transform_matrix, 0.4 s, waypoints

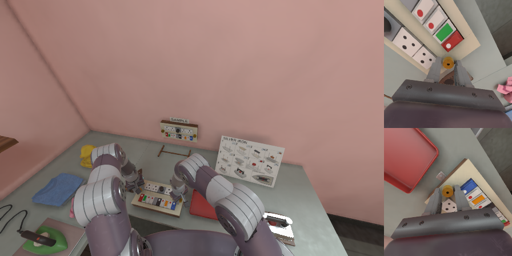R 357 85 70, 0 0 -100, -69 72 0, 33. L 413 356 70, 1 0 -100, -45 89 -1, 33. Base. Camera 28 5 914, 77 2 -64, 2 -100 0
right matrix: -0.725 -0.689 0.001 0.357 -0.689 0.725 0.003 0.085 -0.003 0.002 -1.000 0.070; gripper: 0.033
left matrix: -0.892 -0.453 0.013 0.413 -0.453 0.892 0.001 0.356 -0.012 -0.005 -1.000 0.070; gripper: 0.033
base: 0.000 0.000 0.000

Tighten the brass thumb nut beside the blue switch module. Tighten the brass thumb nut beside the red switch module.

right matrix: 0.143 -0.990 0.001 0.358 -0.990 -0.143 0.004 0.085 -0.004 -0.002 -1.000 0.070
left matrix: -0.149 -0.989 0.010 0.413 -0.989 0.149 0.003 0.356 -0.004 -0.010 -1.000 0.071
